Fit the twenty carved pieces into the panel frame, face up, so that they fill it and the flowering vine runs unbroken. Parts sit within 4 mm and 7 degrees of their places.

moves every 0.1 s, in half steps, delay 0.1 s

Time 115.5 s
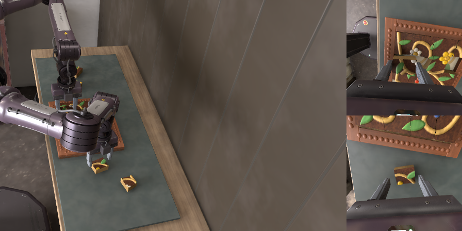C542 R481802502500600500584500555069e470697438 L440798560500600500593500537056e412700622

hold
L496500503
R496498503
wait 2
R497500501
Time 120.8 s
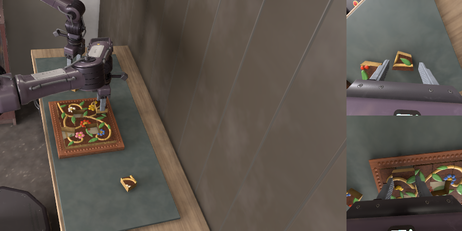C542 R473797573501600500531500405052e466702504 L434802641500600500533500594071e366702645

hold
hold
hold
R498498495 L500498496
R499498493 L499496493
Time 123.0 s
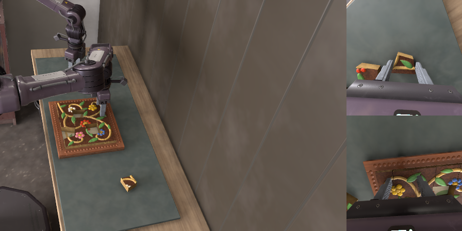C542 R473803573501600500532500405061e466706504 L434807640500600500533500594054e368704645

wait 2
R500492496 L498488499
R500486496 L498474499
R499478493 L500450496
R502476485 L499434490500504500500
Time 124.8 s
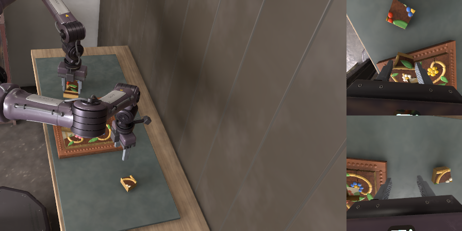C542 R502798509500600501551500414061e474696450 L441793583500600500599500486054e395695635

R543508394498490499500e483500452 L512498381500580500500
R535514417500492500500e489500471 L512500381497580501500
R521514450e494506485 L511500382497580501500
R508510477498498499500e500514496 L510502389498578499500
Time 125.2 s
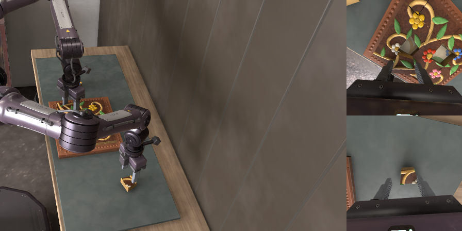C542 R511801487500600501557501418061e470696437 L444793556499600500572501431054e414693618

R501502494 L510508405498566499500
L505512425498550499500
R496498503 L501512457498530499500
L499508481500514500500
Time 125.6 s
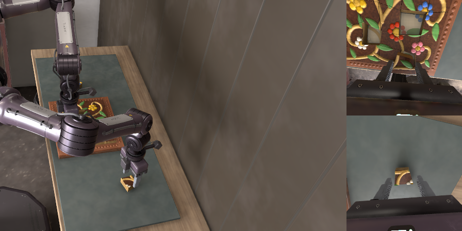C542 R512802485500600500557500418061e469698435 L446796536499600500535500406054e426693600

L497504496500506500500
L497500501
hold
hold
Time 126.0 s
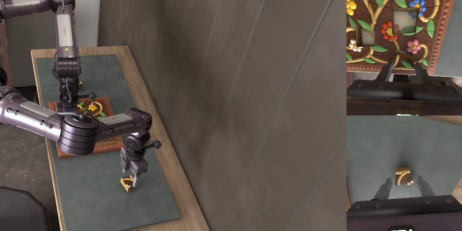C542 R512802486500600500557500418061e469698435 L447797535499600500531500405054e427693597

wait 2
R495498504 L497498505
hold
L495500504
R497496501
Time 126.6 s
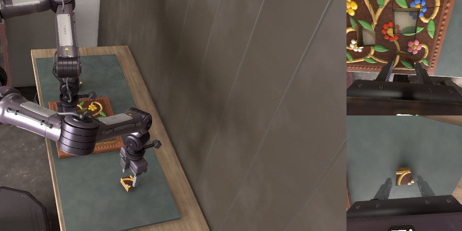C542 R512802486500600500557500418061e469698435 L447796536499600500531500405054e427693598

hold
hold
hold
R499500502 L499502502
R499502502500498500500 L499508502
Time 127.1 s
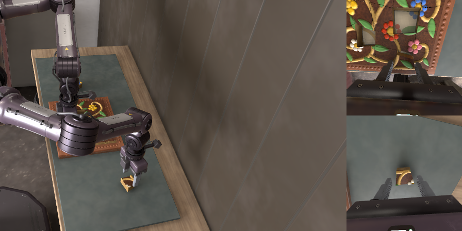C542 R512802486500600500557500418061e469698435 L446797536499600500531500405054e427693598

R497506501 L497512501
R497510501500498500500 L497514501
R497514501 L499516502
R497516501 L499516502
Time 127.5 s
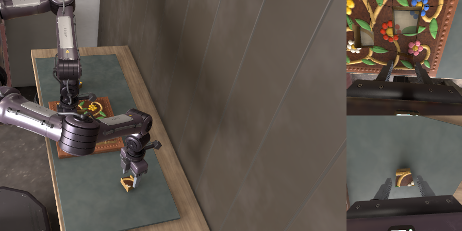C542 R512804486500600500558500419061e470698436 L447800536499600500531501405054e427695597

R497514501500500500476 L500514500501500498510
R497508501 L497508501501498498509
L497502501
R497500501 L497500501
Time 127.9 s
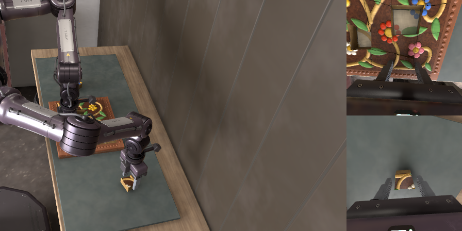C542 R512807486500600500558500419061e470700437 L447803536500600501532501405056e428697597

hold
hold
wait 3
R496488503 L496492503
R496474503 L496486503
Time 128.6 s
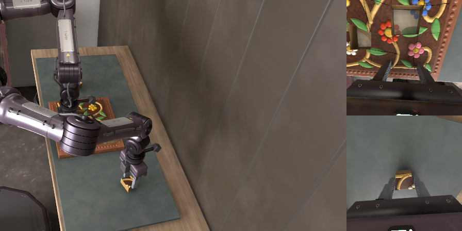C542 R512807486500600500558500419046e470700437 L447803536500600501532501405063e428697597

R497450501 L497480505
R494434503500502500500 L495476513500498500510
R481442517500512500500 L493484537498490499500
R469464535500526500500 L490494568498480499500
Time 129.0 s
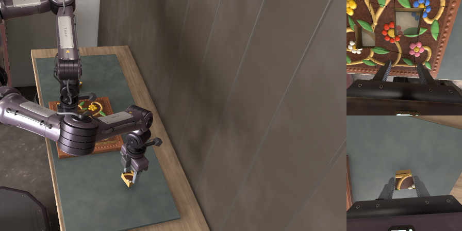C542 R512798486500600500558500419046e469696434 L447799537500600501532501405063e427695598

R451484564498546499500 L485498601500472500500e454490578
R432494588498562499500e519502545 L482500623500466500500
R418498601500572500500 L480500633500462500500
R414496605502578501500 L478498637500462500500
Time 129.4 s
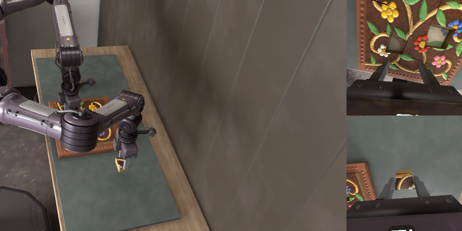C542 R502793499500600500529500404046e470695439 L444798557500600500550500414073e416693615

R411498606502580501500e523510574 L479498635500462500500
R414500605500580500500e521498594 L480500633500462500500
R413500607500580500500e515494605 L480502633502462501500
R413498607502580501500e507496607 L481504629502462501500
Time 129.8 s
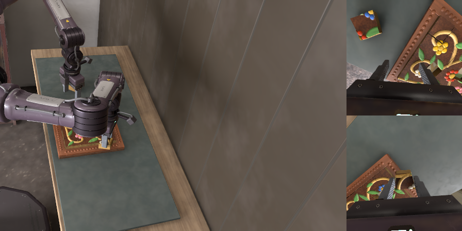C542 R483793523501600500471500404046e475697455 L440798587500600499573500432073e396693634

R414498605502580501500e497494613 L482510609500468500500e429522533
R415498604500580500500e490500616 L487514584501476498500e446526523
R419504599500578500500e481500613 L491514552503486499500
R427508590502570501500e474510604 L497508521502494501500
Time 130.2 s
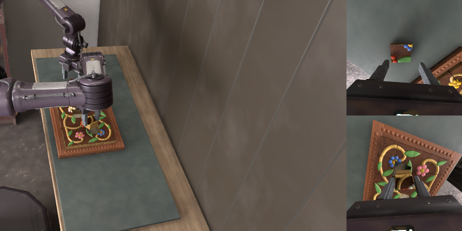C542 R465793546501600500422500437046e475696479 L437801611500600499587500451073e379696642

R445510566502554501500e477516574 L500504504
R463514541502536501500e483520548
R481510517502518501500e491518525
R493502505
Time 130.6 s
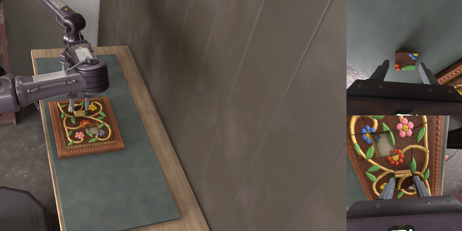C542 R452796562500600500403500474046e470698496 L436802615500600500589500454073e378698642

hold
hold
hold
hold
hold
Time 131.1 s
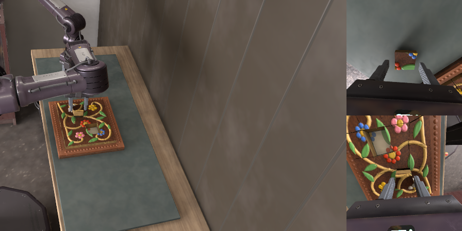C542 R451796563500600500403500476046e470699497 L437802615500600500589500454073e378697642

R500498496 L500496496
R501498494 L501496494
hold
hold
hold
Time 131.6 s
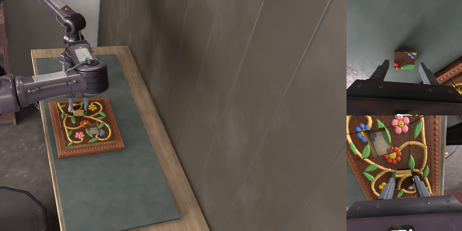C542 R452796563500600500403500476046e470699497 L437802614500600500589500454073e378697642

R499500497
R499504497501502498500 L499500497501498498500
R499508497 L500502496
R499512497500500500500 L500506496500498500500e504514500
R499516497 L499512497e501520503
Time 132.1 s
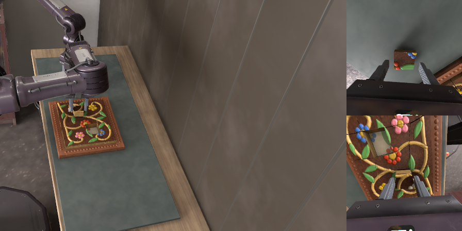C542 R452797563501600501403501477046e470700497 L437802614500600500589500455073e378697642

R499518497 L498516499e501520503
R499516497 L498514499
R497514496500500500510 L497514496500500500473
R497508496 L499508497
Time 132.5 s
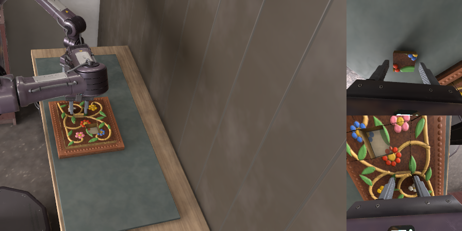C542 R452801563500600500403500477046e470702498 L437806614500600500589500455073e378701642

R499502497 L499502497
hold
hold
hold
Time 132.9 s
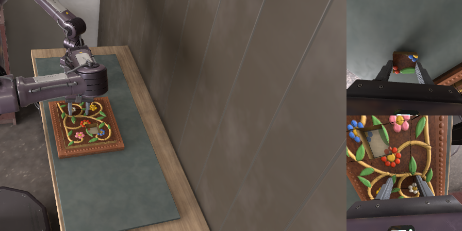C542 R452803563500600500403500477056e469703498 L437807614500600500589500455056e379702642

hold
hold
R499492497 L499488497
R497486496 L499474497
R499480493 L499450497
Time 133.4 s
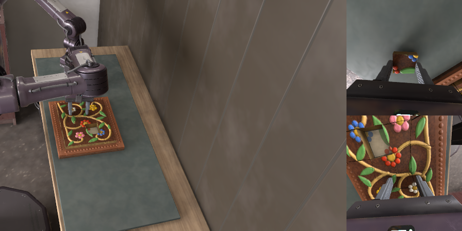C542 R452802563500600500403500477056e470702498 L437805614500600500589500455055e378701642

R503476486500500500540 L499434493500502500500
R514480462500500500540 L506444476500506500500
R527486435500500500540 L517466457502512501500
R541490406500500500540 L533484425502522501500e568486476
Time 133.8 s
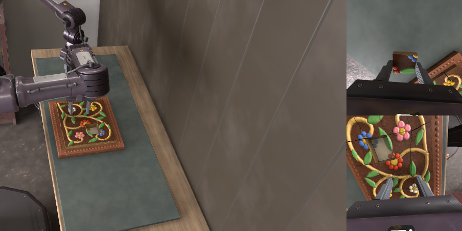C542 R454798558500600500403500477056e471700493 L438794611501600500588499452055e376698643

R550488386500500500540 L546494397500532500500e593484460
R554486374500500500540 L552498382500536500500
R552486373500500500529e502480373 L551498375500538500500
R550486374e490482375 L552498373500538500500
